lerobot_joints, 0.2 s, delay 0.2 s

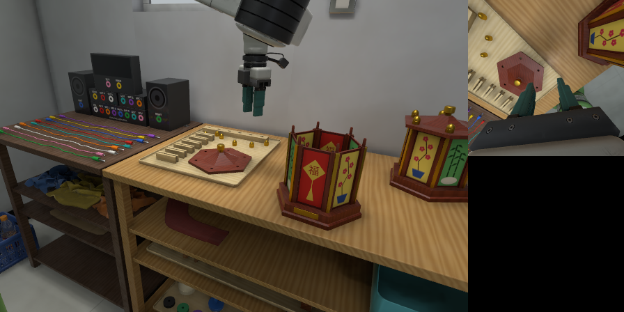R joints 94 71 -100 115 -111 90 55, 633 -201 209, 0 0 -100, -54 -84 0, 44. Torso joints 536. Base. Camera -140 -537 415, 82 42 -39, 46 -89 3
{"j1.pos": 94.4, "j2.pos": 71.3, "j3.pos": -99.8, "j4.pos": 114.6, "j5.pos": -111.1, "j6.pos": 89.5, "j7.pos": 54.5, "grip.pos": 47, "t1.pos": 535.5, "forward.pos": 0.0, "left.pos": 0.0, "turn_left.pos": 0.0}

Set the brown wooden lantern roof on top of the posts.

{"j1.pos": 86.1, "j2.pos": 64.2, "j3.pos": -105.7, "j4.pos": 113.9, "j5.pos": -119.9, "j6.pos": 87.2, "j7.pos": 64.0, "grip.pos": 47, "t1.pos": 535.6, "forward.pos": 0.0, "left.pos": 0.1, "turn_left.pos": 0.0}
